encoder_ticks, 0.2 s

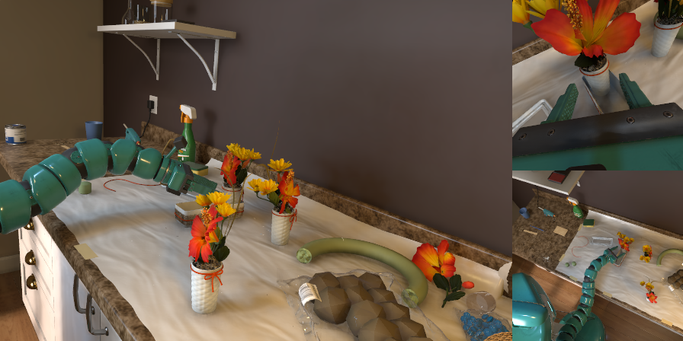R joints -81 17 19 16 -18 -21 -138, 658 397 72, 87 32 -37, 35 -94 0, 67. Torso joints 632. Camera 823 -552 380, -6 97 -25, 99 9 9
1123,2237,2268,2229,1847,1805,481,67,632

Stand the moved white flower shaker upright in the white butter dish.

1125,2224,2267,2250,1855,1784,485,67,632
